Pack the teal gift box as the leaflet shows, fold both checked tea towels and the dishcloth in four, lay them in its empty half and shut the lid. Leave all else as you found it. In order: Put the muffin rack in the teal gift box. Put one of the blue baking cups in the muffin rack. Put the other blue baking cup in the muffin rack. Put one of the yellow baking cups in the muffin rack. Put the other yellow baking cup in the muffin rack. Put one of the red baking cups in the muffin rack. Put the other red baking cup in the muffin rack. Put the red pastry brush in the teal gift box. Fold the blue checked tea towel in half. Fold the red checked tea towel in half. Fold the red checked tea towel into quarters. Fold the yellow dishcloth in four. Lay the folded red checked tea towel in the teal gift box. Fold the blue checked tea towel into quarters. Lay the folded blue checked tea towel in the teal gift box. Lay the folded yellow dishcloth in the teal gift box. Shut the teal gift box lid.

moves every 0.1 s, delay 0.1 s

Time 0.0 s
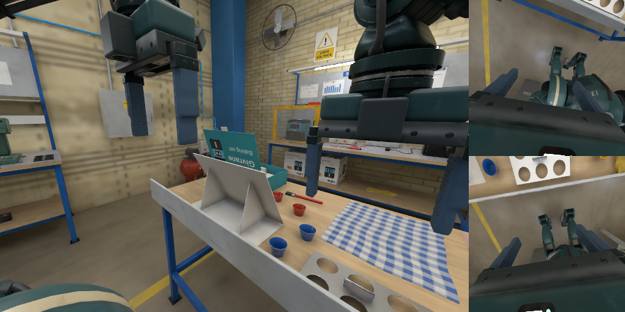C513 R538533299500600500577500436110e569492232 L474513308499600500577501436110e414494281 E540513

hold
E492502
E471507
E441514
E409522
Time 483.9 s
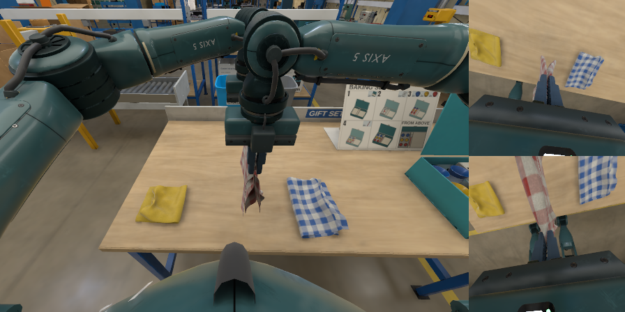C543 R509572309500600500600500501004e583522303 L507572349501600500600499502003e444526307 E500543

B500490500
L501500500500501501500 B501488500
B501487500
L500500501500500500500 B500485501
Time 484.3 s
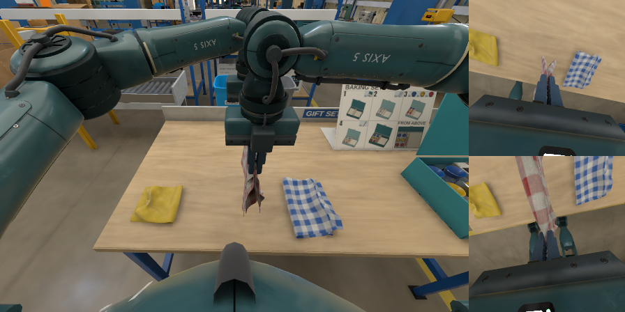C543 R509572309500600500600500501004e583522303 L507572349500600500600500501003e445525307 E500543

B500484501
R500500499 B500482500
B501481500
B501479500
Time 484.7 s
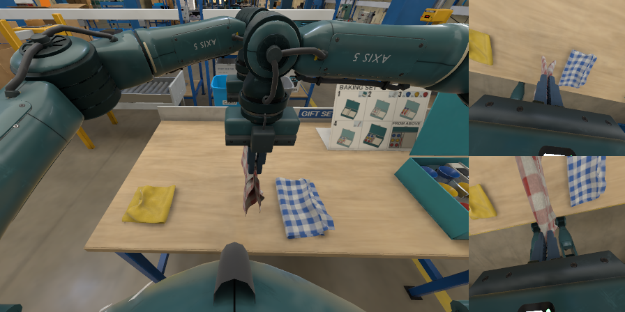C543 R509572309500600500600500501004e582522303 L507572349500600500600500501003e444526307 E500543

B500478500
B500477500
B501475501
B501474501
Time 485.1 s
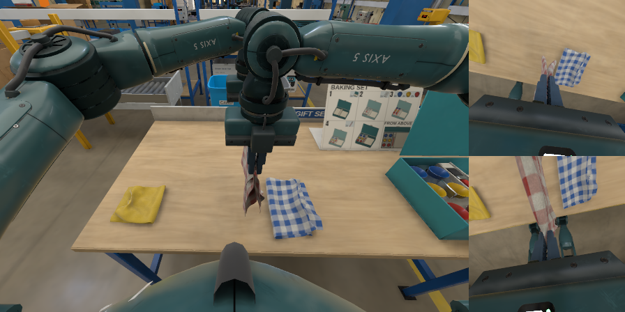C543 R509572309500600500600500501004e582522303 L507572349500600500600500501003e444526308 E500543

B500473500
B500472500
B501470500
B501469501
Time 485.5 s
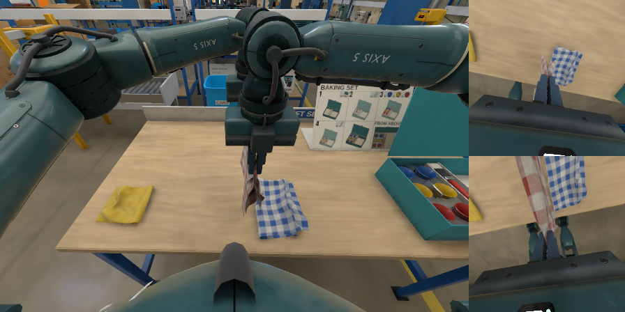C543 R509572309500600500600500501004e582522303 L507572349500600500600500501003e443526308 E500543

B501468501
B501468500
B501467500
B500466501
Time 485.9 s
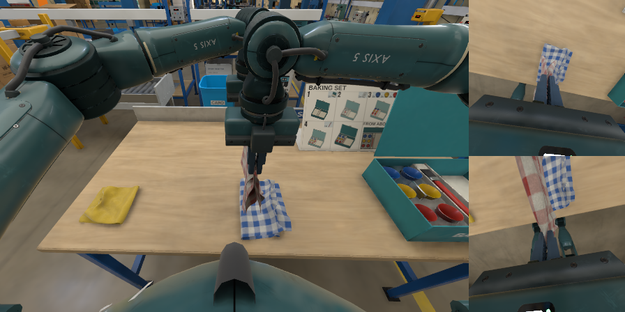C543 R509572309500600500600500501004e583522303 L507572349500600500600500501003e445526307 E500543

B500464501
B501464500
B501463500
B501462501
